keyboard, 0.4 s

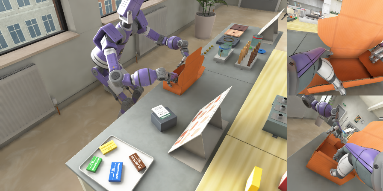R 186 858 1201, 20 97 15, 65 -25 72, 23, tips 15 28 123, 23 66 124, 6 67 124, -10 41 63. L 304 853 1409, -43 72 -54, -82 -6 57, 96, tips 16 12 123, 25 -125 114, 1 -132 119, -10 -40 66. Base. Camera 925, -2 62 78, 100 3 0

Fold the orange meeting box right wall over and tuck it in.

R> d1 f2 s2 k5 q3 j8 x21 thumb -1 6 -1 index 0 -1 1 middle 0 -1 0 L> d1 f2 i1 j1 index -3 -3 -2 middle 3 -2 -1
